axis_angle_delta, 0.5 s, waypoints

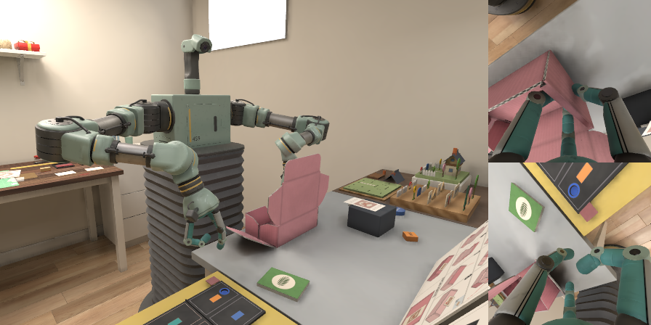R 506 -260 869, 34 24 -91, -90 -21 -39, 51, tips 0 0 147, 17 10 108, -69 40 147. L 470 135 838, 25 1 -97, -3 100 1, 4, tips 0 12 145, 3 -7 144, -7 -8 142. Base. Camera 1033 -678 1236, -70 67 -22, 69 72 1

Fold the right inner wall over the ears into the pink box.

right position: -0.2 7.8 4.5; rotation: 1.00 0.01 0.00 17.8; gripper: 5.2; thumb: 0.0 0.1 0.0; index: 0.0 0.0 0.0; middle: -0.2 0.1 0.0
left position: 0.0 0.0 -0.8; rotation: -0.34 0.53 -0.78 0.6; gripper: 1.8; thumb: 0.0 -2.4 -1.5; index: -2.5 2.0 -2.3; middle: 2.0 1.6 -1.6
base: 0.0 0.0 0.0
